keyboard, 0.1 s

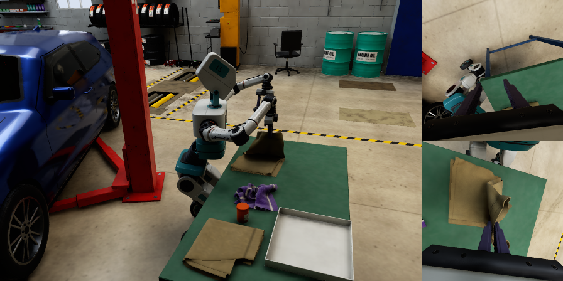R 343 827 1822, 9 96 26, 32 -27 91, 8. L 367 853 2330, -17 93 -33, 89 0 -46, 64. Base. Camera 1022, -1 42 91, 100 3 0

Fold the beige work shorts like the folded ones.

R> a4 f5 s12 i1 x2
